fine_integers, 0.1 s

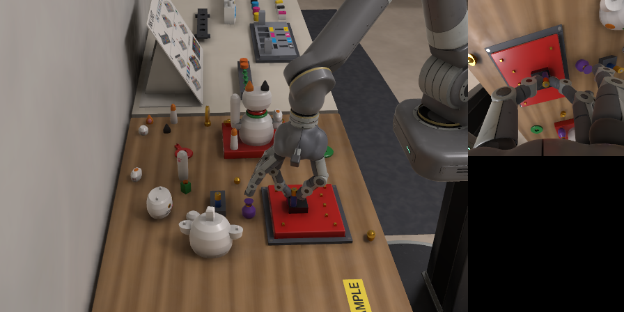R 468 248 85, 5 -1 -100, 95 -31 6, 8, tips 0 -17 175, 30 95 177, 0 14 178, -30 95 176. Base. Camera 647 1365 904, -3 -84 -54, -100 4 0
46809,24758,8493,25065,18201,536,793,0,-1704,17531,3034,9459,17659,0,1419,17764,-3034,9478,17645,0,0,0

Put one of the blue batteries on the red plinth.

46815,24772,8079,25058,18208,550,0,0,-410,16991,3034,9447,17668,0,-745,16782,-3034,9467,17653,0,0,0
